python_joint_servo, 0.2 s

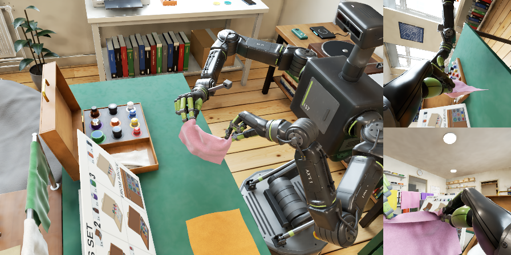R joints 92 42 -99 99 112 20 12, 582 -1 974, 31 88 -35, 64 7 76, 0, tips 14 41 126, 25 49 125, 5 48 125, -10 43 56, -22 42 51. L joints 61 36 -25 117 78 -79 -36, 482 97 978, 61 -19 -77, -1 97 -25, 0, tips 14 -45 125, 26 -49 125, 6 -53 128, -10 -42 56, -22 -42 51. Torso joints 236. Base. Camera 840 666 1635, -27 -67 -69, -95 30 8
right.servo_j([1.599, 0.741, -1.731, 1.735, 1.948, 0.346, 0.205])
right.gripper.move(0.000)
right.move_thumb(0.014, 0.041, 0.126)
right.move_index(0.025, 0.049, 0.125)
right.move_middle(0.005, 0.048, 0.125)
right.move_ring(-0.010, 0.043, 0.056)
right.move_little(-0.022, 0.042, 0.051)
left.servo_j([1.072, 0.628, -0.441, 2.045, 1.356, -1.378, -0.626])
left.gripper.move(0.000)
left.move_thumb(0.014, -0.045, 0.125)
left.move_index(0.026, -0.049, 0.125)
left.move_middle(0.006, -0.053, 0.128)
left.move_ring(-0.010, -0.042, 0.056)
left.move_little(-0.022, -0.042, 0.051)
torso.move(0.236)
base.move(0.000, 0.000, 0.000)

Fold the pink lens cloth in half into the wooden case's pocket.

right.servo_j([1.660, 0.729, -1.722, 1.670, 1.896, 0.187, 0.241])
right.move_thumb(0.016, 0.059, 0.119)
right.move_index(0.022, 0.041, 0.123)
right.move_middle(0.005, 0.041, 0.122)
right.move_ring(-0.010, 0.044, 0.056)
left.servo_j([1.110, 0.591, -0.497, 2.085, 1.202, -1.385, -0.467])
left.move_thumb(0.016, -0.063, 0.119)
left.move_index(0.021, -0.040, 0.122)
left.move_middle(0.006, -0.041, 0.122)
left.move_little(-0.021, -0.041, 0.051)
